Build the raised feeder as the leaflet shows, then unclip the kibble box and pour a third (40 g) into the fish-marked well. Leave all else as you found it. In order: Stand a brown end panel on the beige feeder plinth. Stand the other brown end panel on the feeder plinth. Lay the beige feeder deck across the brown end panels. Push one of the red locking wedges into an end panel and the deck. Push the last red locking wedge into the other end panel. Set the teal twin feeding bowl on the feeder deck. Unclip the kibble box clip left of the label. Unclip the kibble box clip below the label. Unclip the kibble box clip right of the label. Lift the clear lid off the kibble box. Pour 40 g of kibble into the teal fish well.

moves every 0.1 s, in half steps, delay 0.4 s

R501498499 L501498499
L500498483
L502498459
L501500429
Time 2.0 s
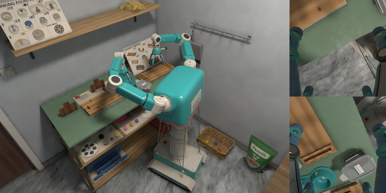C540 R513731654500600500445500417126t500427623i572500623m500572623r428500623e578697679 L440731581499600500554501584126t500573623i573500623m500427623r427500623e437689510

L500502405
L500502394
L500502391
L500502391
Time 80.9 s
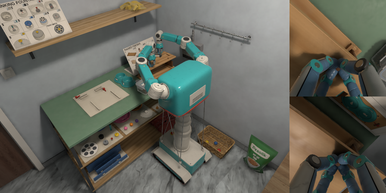C540 R524755729500600499585501552003t500492623i509500623m500508623r492500623e584710691 L499754668499600499561499421003t500507622i507500622m500491622r490500622e479707600

R503506497t501527478i463499463m503464466r535499467 L501506496t496480486i473495479m492537465r538497462
R501506499t501527478i463499463m503464466r535499467 L503506497t496480486i473495479m492537464r538497462
R501506499t501527479i463499464m503464467r535499468 L501506499t496480486i473495479m492537465r538497462
R501506499t501527478i463499463m503464466r535499467 L500506497t496480486i473495479m492537465r538497462
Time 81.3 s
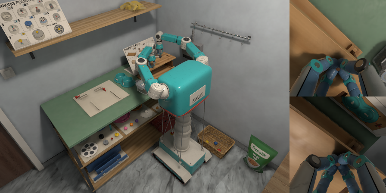C540 R524757729500600499585501552003t500492623i509500623m500508623r492500623e585711691 L499757668499600499561499421003t500507622i507500622m500491622r490500622e478709600

R501504499t501527478i463499464m503464466r535499468 L500506497t496480486i473495479m492537464r538497462
R501504499t501527478i463499463m503464466r535499467 L500506497t496480486i473495479m492537465r538497462
R501506499t501527479i463499464m503464467r535499468 L503506497t496480486i473495479m492537465r538497462
R503506497t501527479i463499464m503464467r535499468 L503506497t496480486i473495479m492537465r538497462
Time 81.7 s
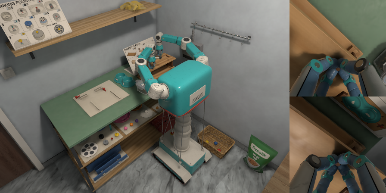C540 R524760729500600499585501552003t500492623i509500623m500508623r492500623e585713691 L499759668499600499561499421003t500507622i507500622m500491622r490500622e478710600

R503506497t501527478i463499463m503464466r535499467 L500506497t496480486i473495479m492537465r538497462
R501506499t501527478i463499464m503464466r535499468 L500506497t496480486i473495479m492537464r538497462
R501506499t501527478i463499463m503464466r535499467 L500506497t496480486i473495479m492537465r538497462
R501502499t501527479i463499464m503464467r535499468 L503502497t496480486i473495479m492537465r538497462
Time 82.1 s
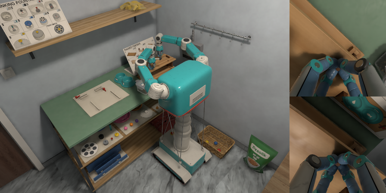C540 R524762729500600499585501552003t500492623i509500623m500508623r492500623e585714691 L499762668499600499561500421003t500507622i507500622m500491622r490500622e477711600

R501504499t501527479i463499465m503464467r535499468 L503500497t496480486i473495479m492536465r538497462
R501494499t501527479i463499465m503464467r535499468 L501496499t496480486i473495479m492536465r538497462
Rt501527479i463499465m503464467r535499468 Lt496480486i473495479m492536465r538496462
Rt501527478i463499464m503464466r535499468 Lt496480486i473495479m492537464r538496462
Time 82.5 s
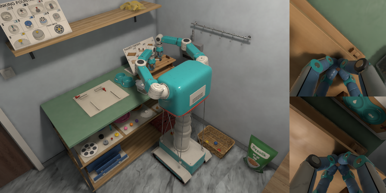C540 R524764729500600499585501552003t500492623i508500623m500508623r492500623e586715692 L499764668499600499561500421003t500507622i507500622m500491622r490500622e477713600

Rt501527478i463499464m503464466r535499468 Lt496480485i473495478m492537464r538496462
Rt501527478i463499464m503464466r535499468 Lt496480486i473495479m492536465r538496462
Rt501527478i463499464m503464466r535499468 Lt496480486i473495479m492536465r538496462
R501498499t501515491i478499485m502479486r521499487 Lt498489494i485498491m495523485r523498485
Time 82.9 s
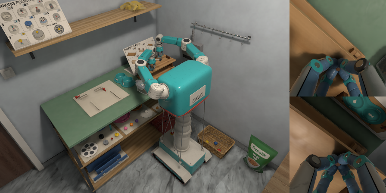C540 R524764729500600499585501552003t500492623i508500623m500508623r492500623e586715692 L499764668499600499561499421003t500507622i507500622m500491622r490500622e477713600

Rt500500501i499500500m500499500r501500500 Lt500500499i499500500m500501500r501500500
Rt500499500i501500500m500501500r499500500 Lt500501500i501500500m500499500r499500500
Rt500498499i502500499m500502499r498500499 Lt500503499i502500499m500498499r498500499
Rt500497499i503500499m500503499r497500499 Lt500503500i503500499m500497499r497500499
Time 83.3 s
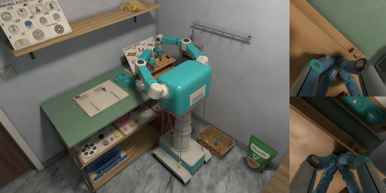C540 R524764729500600499585501552003t500492623i509500623m500508623r492500623e586715692 L499764668499600499561500421003t500507622i507500622m500491622r490500622e477713600

Rt500492499i507500499m500508499r492500499 Lt500508500i510500499m500493499r493500499
Rt500488500i512500500m500512500r487500500 Lt500510501i512500500m500490500r490500500
Rt500487500i509500501m500509501r490500501 Li510500501m500492501r493500501
R501496499t500490500i505500501r494500501
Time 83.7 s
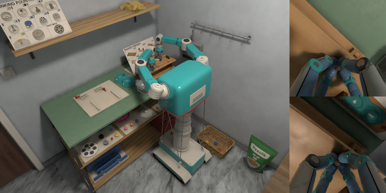C540 R524764729500600499585501552008t500489623i511500623m500510623r490500623e586715692 L499764668499600499561500421008t500510622i509500623m500488623r488500623e477712600

Rt500495501i503500501r499500501
Rt500502501 L501498499t500501500
Rt500505501
hold
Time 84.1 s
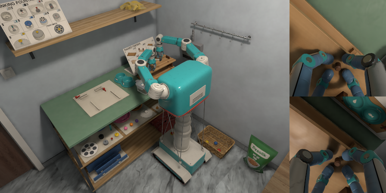C540 R524764729500600499585501552028t500479622i519500622m500519622r480500623e586715692 L499764668499600499561500421025t500519623i519500622m500480622r480500623e477713600

Ri499500500
hold
Rt500500499r500500499
hold
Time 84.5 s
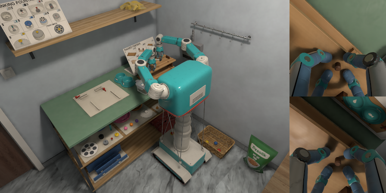C540 R524764729500600499585501552031t500476624i522500623m500521623r479500623e586715692 L499764668499600499561500421028t500521623i521500623m500479623r479500623e477712600

L500500500
Ri501500500
hold
hold
